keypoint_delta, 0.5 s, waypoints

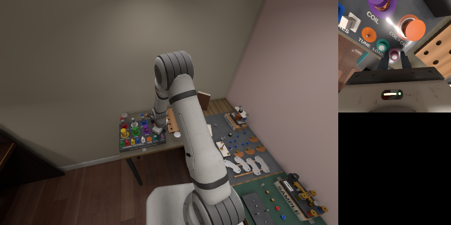R -51 759 505, 0 100 0, 52 0 85, 32. Base. Camera 1528, 0 73 69, 100 0 0

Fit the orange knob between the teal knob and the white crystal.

R485437526494499499505499502 B500500500
